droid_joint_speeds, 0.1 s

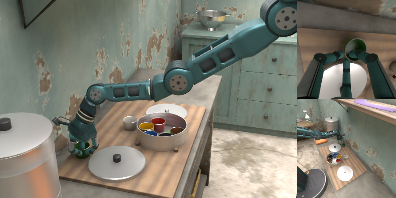R joints -30 49 34 19 -54 114, 617 294 55, 27 -20 -94, -14 -98 17, 14, tips 0 -15 152, 14 8 152, -13 7 153. Torso joints 670. Base. Camera -213 1035 758, 53 -73 -42, -81 -59 -1

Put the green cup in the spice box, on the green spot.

[0.00, 0.00, 0.00, 0.00, 0.00, 0.00, 0.96, 0.000, 0.013, 0.000, -0.011, -0.006, 0.000, 0.014, -0.008, 0.004, 0.000, 0.000, 0.000, 0.00]
